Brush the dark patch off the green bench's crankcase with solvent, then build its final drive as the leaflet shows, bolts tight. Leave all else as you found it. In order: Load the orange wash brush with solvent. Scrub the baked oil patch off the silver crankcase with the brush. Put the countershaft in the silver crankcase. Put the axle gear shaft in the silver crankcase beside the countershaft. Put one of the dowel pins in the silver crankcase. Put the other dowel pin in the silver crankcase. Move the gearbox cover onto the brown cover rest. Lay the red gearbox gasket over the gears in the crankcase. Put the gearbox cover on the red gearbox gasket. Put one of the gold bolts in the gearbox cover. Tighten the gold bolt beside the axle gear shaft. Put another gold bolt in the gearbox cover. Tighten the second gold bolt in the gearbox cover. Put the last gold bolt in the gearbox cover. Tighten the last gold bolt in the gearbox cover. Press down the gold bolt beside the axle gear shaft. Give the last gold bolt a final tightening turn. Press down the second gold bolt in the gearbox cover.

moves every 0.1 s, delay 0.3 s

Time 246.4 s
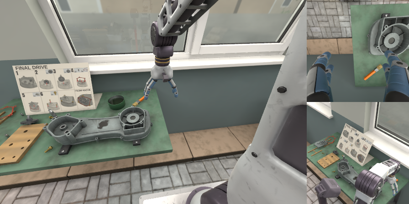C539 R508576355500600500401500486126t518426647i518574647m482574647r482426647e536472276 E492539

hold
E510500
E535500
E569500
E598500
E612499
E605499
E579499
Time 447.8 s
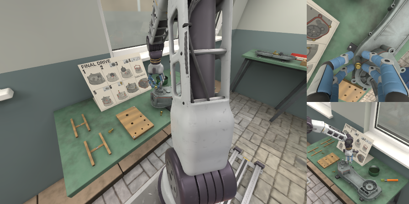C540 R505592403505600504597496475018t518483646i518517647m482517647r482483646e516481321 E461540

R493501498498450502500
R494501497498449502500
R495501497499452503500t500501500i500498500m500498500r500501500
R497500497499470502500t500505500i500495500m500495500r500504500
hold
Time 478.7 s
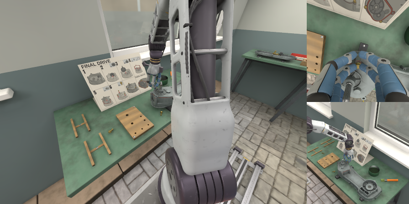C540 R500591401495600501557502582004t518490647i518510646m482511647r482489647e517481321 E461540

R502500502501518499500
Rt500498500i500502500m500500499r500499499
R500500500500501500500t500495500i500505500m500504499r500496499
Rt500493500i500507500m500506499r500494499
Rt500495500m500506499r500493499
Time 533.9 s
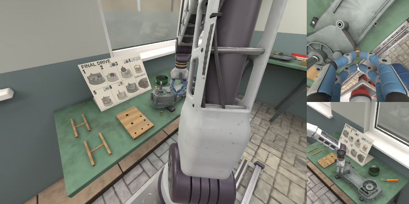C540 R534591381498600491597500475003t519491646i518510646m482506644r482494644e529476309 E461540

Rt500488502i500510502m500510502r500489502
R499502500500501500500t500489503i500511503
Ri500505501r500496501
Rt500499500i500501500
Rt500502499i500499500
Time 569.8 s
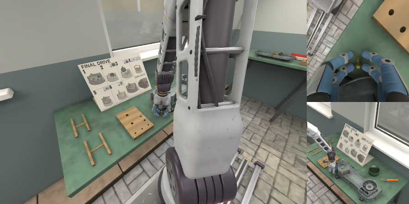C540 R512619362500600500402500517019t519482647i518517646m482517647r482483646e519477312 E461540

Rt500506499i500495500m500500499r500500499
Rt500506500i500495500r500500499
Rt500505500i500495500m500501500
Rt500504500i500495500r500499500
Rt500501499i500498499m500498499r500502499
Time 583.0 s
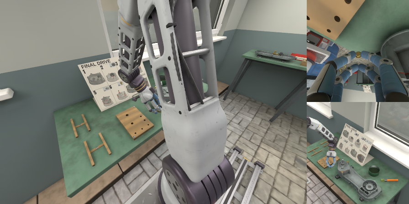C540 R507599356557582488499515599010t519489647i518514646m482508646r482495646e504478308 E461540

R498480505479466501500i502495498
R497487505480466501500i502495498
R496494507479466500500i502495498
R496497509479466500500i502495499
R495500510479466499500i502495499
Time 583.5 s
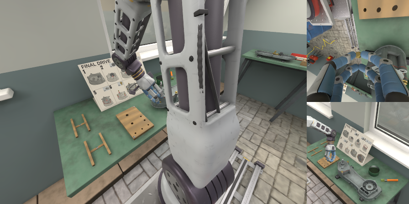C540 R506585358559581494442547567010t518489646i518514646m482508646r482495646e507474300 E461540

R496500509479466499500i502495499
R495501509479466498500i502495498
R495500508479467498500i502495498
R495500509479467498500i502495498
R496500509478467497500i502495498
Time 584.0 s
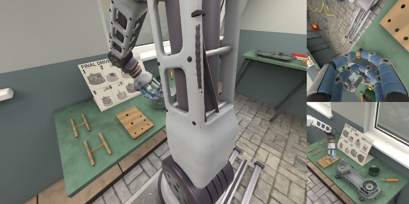C540 R504583362561579500421561506010t518489646i518514647m482508646r482495646e506475301 E461540

R495500509478467496500i502495498
R495500509478467496500i502495498
R496500509478467496500i502495498
R496501509478467495500i502495498
R495500509478467495500i502495498
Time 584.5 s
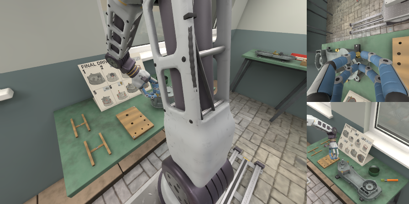C540 R501583368563578507446550432010t518489646i518514646m482508646r482495646e503476303 E461540

R495500508478468494500i502495498
R496501507480471494500i502495498
R497504507483475495500i502495498
R498508504489484497500i502495498
R499512502495492499500i502495498
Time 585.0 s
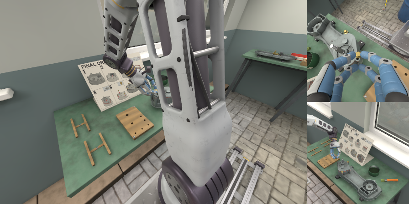C540 R499583372564576513496520402010t518488646i518514646m482508646r482495646e502477305 E461540

R500511501i502495498
R500507500i502495498
Ri502495498
Ri502495498
R500500500i502495498
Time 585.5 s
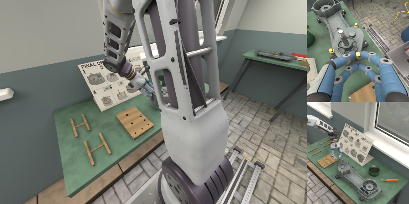C540 R498588375564576516522502403010t518488646i518514646m482508646r482495646e499478308 E461540

Ri502495498
Ri502495498
Ri502495498
Ri502495499
Ri502495499
Ri502495498
Ri502495498
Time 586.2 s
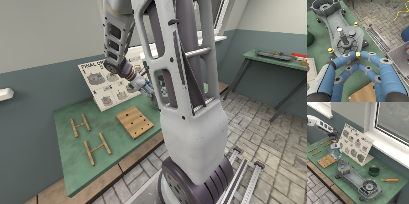C540 R498588374563576516522502402010t518488646i518514646m482508646r482495646e499478308 E461540

Ri502495498
Ri502495498
R502501500i502495498
R504501500i502495498
R503501500i502495498
Ri502495498
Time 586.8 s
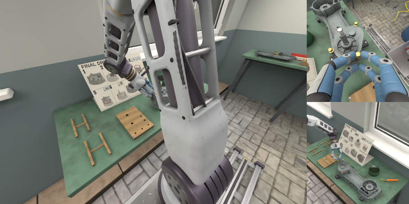C540 R498588374563576516522502402009t518488646i518514646m482508646r482495646e499478308 E461540

Ri502495498
Ri502495498
Ri502495498
Ri502495498
Ri502495498
Rt500503499i502495498
Ri502495498
Ri502495499
Rt500504499i502495499
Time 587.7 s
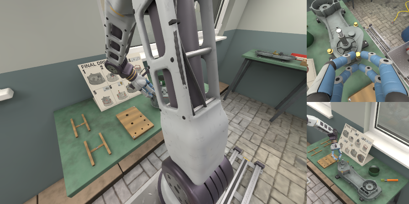C540 R499589374563576516522502402009t518488646i518514646m482508646r482495646e499478308 E461540

R500500500500500501500i502495499
R500501499i502495498
R501502499501500501500i502495498
R500503500501500501500i502495498
R500503500i502495498
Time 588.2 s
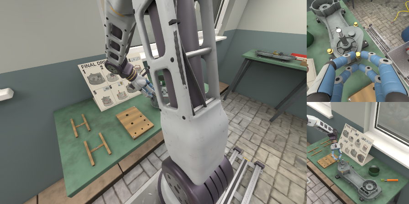C540 R499589374563576516522502402009t518488647i518514646m482508646r482495646e500478308 E461540

R500503500i502495498
Ri502495498
Ri502495498
Ri502495498
Ri502495498
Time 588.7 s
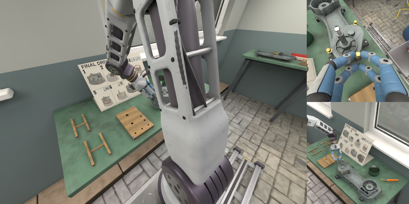C540 R499590374562577516522503402009t518489647i518514646m482508646r482495646e500478308 E461540

Ri502495499
Ri502495499
Ri502495498
Ri502495498
Ri502495498
Ri502495498
R500501500t500505498i502493497m500494497r500506497
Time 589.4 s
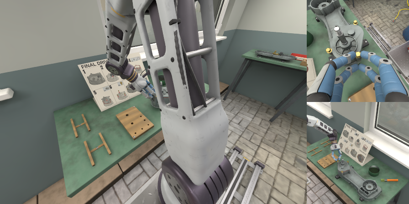C540 R499590374562577516522503402009t518489647i518514647m482508646r482495646e500478308 E461540

R500504500t500509496i502486494m500487494r500513493
R500508500t500515493i502479490m500480490r500520489
R500508500i502479490m500479490r500521489
R500506500t500511495i501484493m500485493r500516492
R500504500t500504499i501495498m500495498r500505498
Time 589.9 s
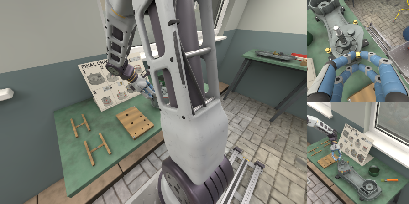C540 R499592374562577516522503402007t518489646i518512646m482507645r482496646e499479309 E461540

Rt500499500i500501500m500501500r500499500
Ri500501500m500501500
Rt500499500i500501500m500501500r500499500
Rt500499500i500501500m500501500
Rt500496500i500503500m500503500r500497500
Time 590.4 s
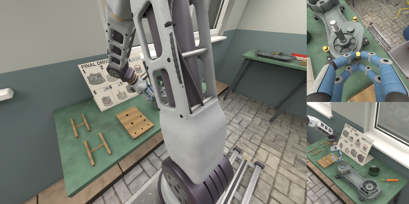C540 R499594374562577516522503402010t518488647i518514646m482508646r482495646e498479310 E461540

Rt500493500i500507500m500508500r500491500
Rm500509500r500488500
hold
Ri500501500
Ri500499500
Ri500498500
Rr500499500
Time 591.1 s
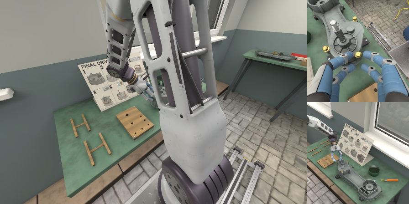C540 R499594374562577516522503402025t518481647i518521646m482518646r482483646e498479310 E461540

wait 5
R500485500503507505500t501501499i500501500
R501471500507516511500t501505499i500496499m500495499r500505499
R504470500510526517500t500501500i500500501m500500501r500501500
R507480499511534520500t500501500i500499500m500498500r500502500
R510488497510539521500t500498501i500500501m500502501r500499501
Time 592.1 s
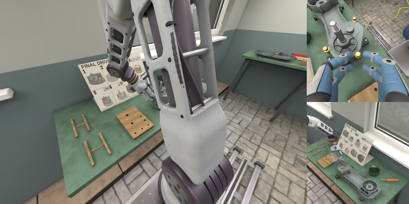C540 R499592377561578515518505402023t518481647i518519646m482518646r482481646e500479311 E461540

R511496496509540521500t500499500m500501500
R512500496508541521500
R512502496507540520500
R509511497505535517500
R505519499502527512500
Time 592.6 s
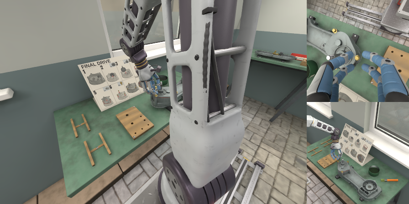C540 R502583373535594501453519414020t518482647i518518647m482517647r482482647e512473300 E461540

R502517500500515507500
R500509500
hold
hold
hold
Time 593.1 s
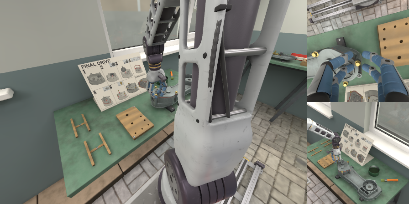C540 R505589371508600496411506454020t518482646i518518647m482518647r482482647e518473299 E461540

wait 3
R501502499t500503500i500496500m500497500r500504500
R503504499t500505500i500495500m500495500r500506500
R502503499i500495500
R500501500500504500500t500505500i500494500m500495500r500505500
R497500499501524501500t500501500i500497499m500498499r500503499
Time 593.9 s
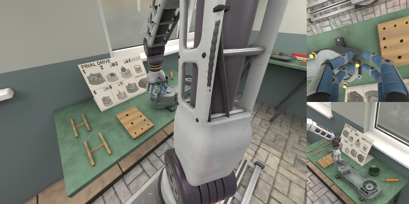C540 R505590371508600496411505454019t518482646i518517647m482518647r482483647e518473299 E461540

R494501499501544503500t500505498i500491496m500491496r500511495
R493501499502554503500t500510495i500484492m500482492r500519491
R492501501502556503500t500514493i500480489m500477488r500525487
R493500502502556503500i500485492
R494500504502556504500t500504498i500495497m500486494r500516493
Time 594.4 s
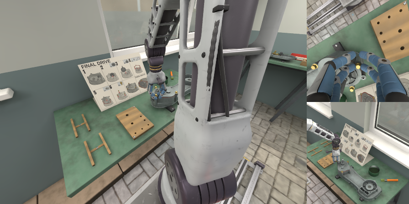C540 R504591370504600495401504486005t518488646i518510646m482513646r482487647e518473300 E461540

R494500505502556504500t500496501i500505502m500497499r500505498
R495500506502556503500t500495501i500506502r500504499
R497500507502556503500t500495501i500507502m500499499r500502499
R498500507502552503500t500494502i500508503m500501500r500498500
R499500505501533502500t500494501i500509502m500503500r500495500
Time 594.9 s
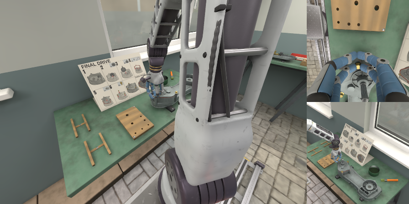C540 R500591372495600499438498579000t518492644i518505643m482512646r482489646e519472299 E461540

R500499502500512501500t500496501i500506501m500503500
Rr500496500
R500499499500496500500i500501500r500498500
R500500496500477499500
R501500494499456498500
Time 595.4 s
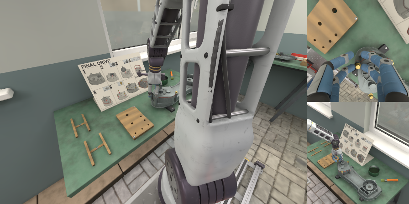C540 R499591375494600505505495600017t518483646i518516646m482516646r482484646e519472298 E461540

R503500493498446497500r500501500
R504500494498444497500
R505500494498443497500
R506501495498444496500
R507501497498444496500
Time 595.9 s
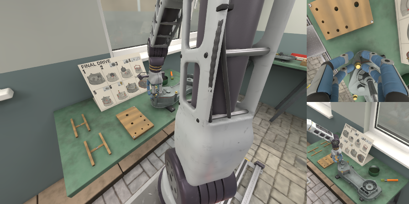C540 R500591373494600501453497588018t518483646i518517646m482517646r482482646e519472298 E461540

R507500499498444497500t500501500i500499500m500499500r500501500
R508500500498444497500t500504500i500496500m500496500r500504500
R507500501498448497500t500504500
R504500502499467498500t500504500i500496500m500496500r500504500
R501500501500492499500t500504500i500496500m500496500r500499500
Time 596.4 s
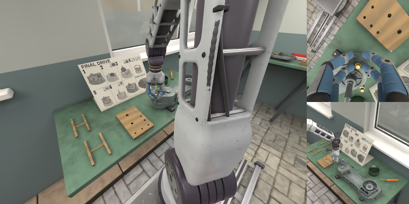C540 R504591370504600495400503493017t518483646i518516646m482517646r482484646e519473299 E461540

R497500499501521501500t500503499i500496498m500495498r500506498
R494501498501544502500t500507496i500488494m500487494r500514494
R493501500502555503500t500512493i500481490m500479489r500523489
R492500501502556503500t500512494i500482491m500478489r500523489
R493500502502556504500t500508497i500489495m500483492r500519491
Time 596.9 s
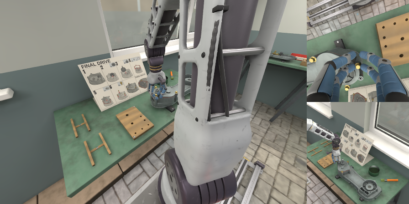C540 R505591371506600496406505467006t518489646i518511646m482513647r482486647e518473300 E461540

R493500504502556504500t500501500i500499500m500493497r500509496
R494500506502556503500t500496502i500506503m500499500r500502500
R495500507502556503500t500496501
R497500507502556503500t500496501i500506502m500501500r500501500
R498500506502552503500t500494501i500507501m500503500r500498500
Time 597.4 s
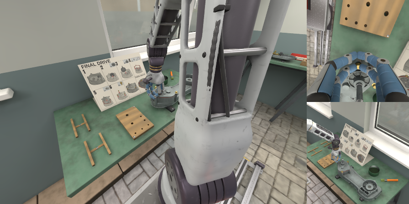C540 R501591371497600497423499564000t518493644i518504643m482510645r482489645e519473299 E461540

R499500504501533502500t500494502i500508502m500505501r500496501
Rt500495501m500505501r500495501
R500500500500502501500
R500500500i500501500r500498500
hold
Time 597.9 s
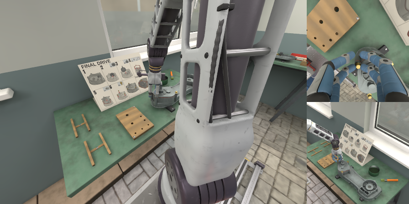C540 R499591375494600505505495600015t518484647i518515646m482515646r482485646e519472298 E461540

Rm500499500
Rm500499500
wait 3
R501500497500477498500
R501499494499453497500
R502500493498444497500m500501500
R504501493498444497500
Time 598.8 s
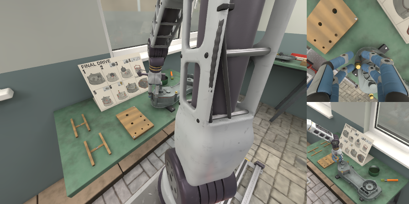C540 R499591375493600505505495600018t518483647i518517647m482516647r482483647e519472298 E461540

R505500494498444497500
R506500496498444497500
R507500497498444496500
R507500498498444496500t500502500i500498500m500498500r500502500
R507500500498444497500t500505500i500495500m500495500r500505500
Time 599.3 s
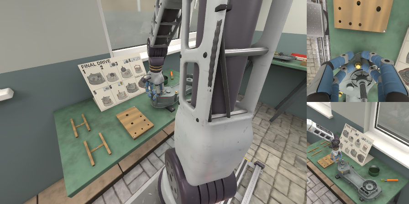C540 R501591371498600497415500552018t518483647i518517647m482517647r482483647e519473299 E461540

R507500502498448497500m500495500
R504500502499467498500t500505500i500495500m500495500r500505500
R500500500500492499500t500501500i500497499m500497499r500503499
R497501499501522501500t500505497i500491495m500490495r500511495
R494501498501544503500t500510495i500484492m500482491r500519491
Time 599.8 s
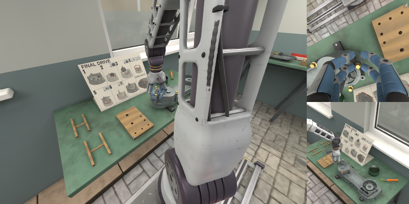C540 R505591371507600496407505464011t518487647i518513647m482514647r482486647e518473300 E461540

R493500499502554503500t500512494i500482491m500479490r500522489
R492500501502556503500t500510495i500486493m500479490r500523489
R493500503502556503500t500504498i500495498m500488495r500514494
R494500504502556504500t500496501i500506502m500498499r500504498
R494500505502556504500m500498499r500503498
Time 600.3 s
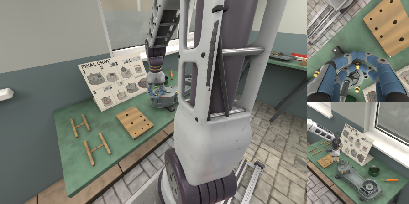C540 R503591370502600496401503517000t518493644i518504642m482511645r482488646e519473300 E461540

R495499506502557503500t500496501r500503499
R497500507502557503500t500497501i500505502m500499499r500502499
R498500506502552503500t500496501i500507502m500502500r500499500
R499499504501532502500t500495501i500508502m500504500r500497500
R500499502500512501500t500496501m500504501r500496501
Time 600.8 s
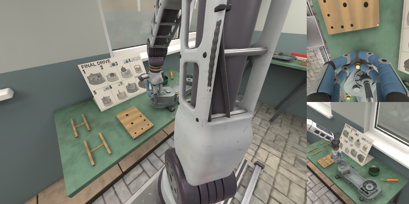C540 R499591373494600502466496594005t518488645i518509644m482512646r482487646e519472298 E461540

Ri500503501
R500500499500496500500
R500500496500476499500
R501500494499456498500
R503500493498446497500
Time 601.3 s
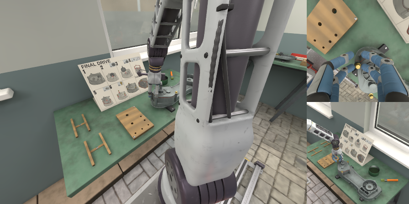C540 R499591375493600505505495600018t518483646i518517647m482517647r482483647e519472298 E461540

R504500493498444497500
R505500494498444497500
R506500496498444496500
R507501498498444496500
R507500499498444497500t500501500i500498500m500498500r500502500
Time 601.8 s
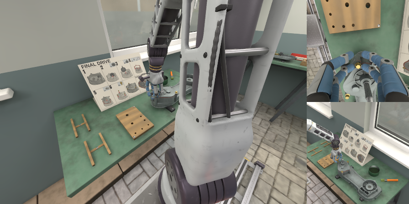C540 R501591372496600498428498569018t518483646i518517647m482517647r482483647e519472299 E461540

R507500500498444497500t500505500i500495500m500494500r500506500
R507500501498448497500i500495500
R505501501499467498500t500505500i500495500m500495500r500505500
R501500500500492499500t500501499i500497498m500497498r500504498
R497500499501521501500t500505498i500491496m500489495r500512495
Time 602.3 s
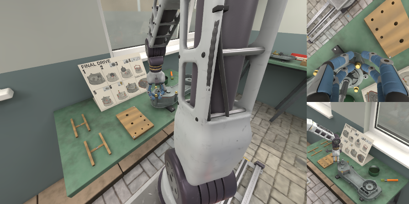C540 R505591371506600496404504473013t518486646i518514647m482514647r482485647e518473300 E461540

R494501499501544503500t500509495i500484492m500482491r500519491
R492500500502554503500t500512494i500482491m500478489r500523488
R492500501502556503500t500510494i500485492m500477488r500524487
R493500502502556503500t500504498i500494497m500486494r500515493
R493499503502556503500t500496501i500505502m500496499r500505498
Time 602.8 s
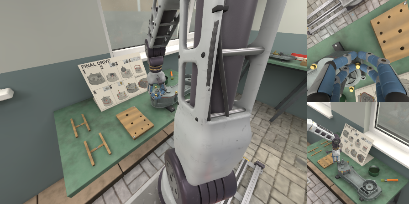C540 R504591371503600495400503496000t518492644i518504643m482512646r482487647e518473300 E461540

R494499505502556504500t500495502i500506502m500496499
R495500506502556504500t500496501
R497500507502556503500t500497501i500505502m500498499r500503499
R498500506502552503500t500496501i500506502m500502500r500499500
R499500504501533502500t500495501i500508502m500505500r500496500
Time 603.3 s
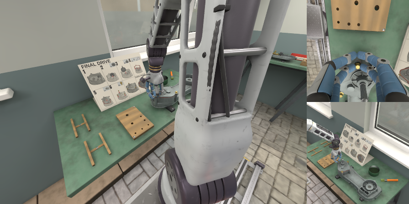C540 R500591372496600499438498579001t518490645i518507644m482512647r482486647e519473299 E461540

R500500502500512501500t500496501i500506501
Rm500503500
hold
hold
hold
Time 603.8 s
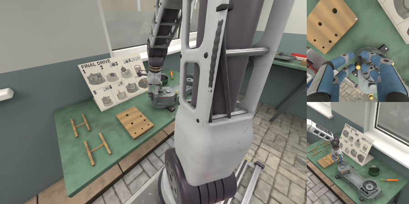C540 R499591375493600505505495600016t518484646i518516647m482516647r482484646e519472298 E461540

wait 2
R501500496500477499500
R501499493499454497500
R502499493498445497500
R504500494498444497500
R506501494498444497500
R506501495498444496500
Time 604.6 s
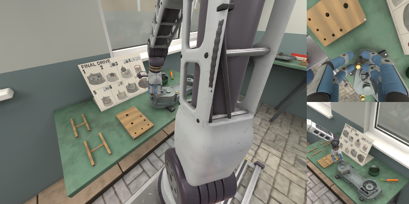C540 R499591373494600502462496592018t518483647i518517647m482517647r482483646e519472298 E461540

R507501497498444496500
R507500499498444497500t500502500i500498500m500498500r500501500
R507500501498444497500t500505500i500495500m500495500r500504500
R507500502498448497500m500495500
R504500501499467498500t500505500i500495500m500495500r500504500
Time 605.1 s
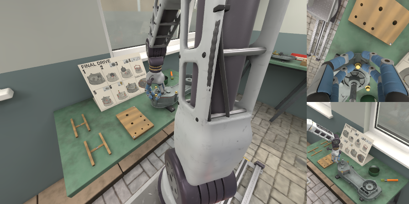C540 R503591370501600496403502524018t518483647i518517647m482517647r482483646e519473299 E461540

R501500500500492499500i500496500m500499500r500504500
R497500499501521501500t500503499i500495498m500494498r500505498
R494501499501544502500t500507496i500488494m500486494r500513494
R493501499502555503500t500511494i500483491m500480490r500519491
R492500501502556503500t500508496i500488494m500482492r500517493
